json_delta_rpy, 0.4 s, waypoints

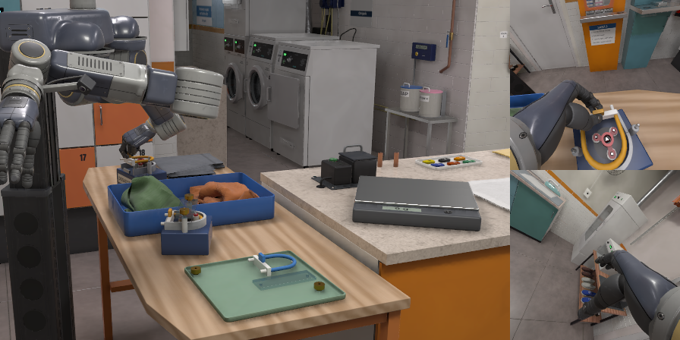R 82 -627 425, 0 -34 -94, 14 -93 34, 96, tips 15 -12 123, 21 106 124, 4 106 125, -13 107 122, -28 104 102. L -22 732 139, -30 40 -87, 80 60 0, 5, tips 14 -36 125, 24 -55 127, 6 -57 125, -10 -43 55, -22 -42 50. Base. Camera 451 -1596 699, 0 97 -26, 100 1 1

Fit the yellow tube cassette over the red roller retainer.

{"right": {"position": {"x": 0.2, "y": 0.2, "z": 0.1}, "rotation": {"roll": 0.1, "pitch": 0.0, "yaw": 0.0}}, "left": {"position": {"x": 0.3, "y": -1.0, "z": -2.0}, "rotation": {"roll": 2.4, "pitch": 0.1, "yaw": 5.0}, "grip": 0.00, "thumb": {"thumb_x": 3.8, "thumb_y": -16.4, "thumb_z": -5.2}, "index": {"index_x": -2.3, "index_y": 10.8, "index_z": -3.9}, "middle": {"middle_x": -0.3, "middle_y": 6.2, "middle_z": -2.8}, "ring": {"ring_x": -0.1, "ring_y": -0.2, "ring_z": -0.2}, "little": {"little_x": 0.5, "little_y": 0.0, "little_z": 0.4}}, "base": {"forward": -0.2, "left": 0.2, "turn_left": 0.0}}
